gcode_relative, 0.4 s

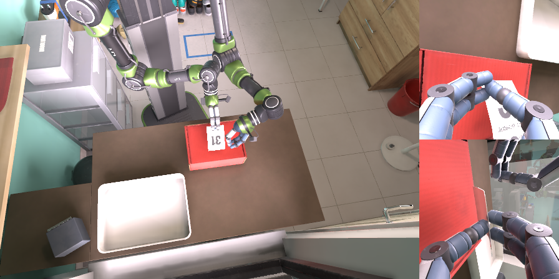R 475 38 202, 86 -30 -42, 40 -14 91, 0, tips 0 -8 145, 12 6 147, -12 6 146. L 573 62 197, 13 -53 -84, -28 -83 48, 0, tips 0 3 144, 12 -5 147, -12 -6 146. Base. Camera 849 -227 1171, -32 21 -93, 47 88 3

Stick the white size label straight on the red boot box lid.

T1 G91 G1 X0.3 Y-0.1 Z-5.1
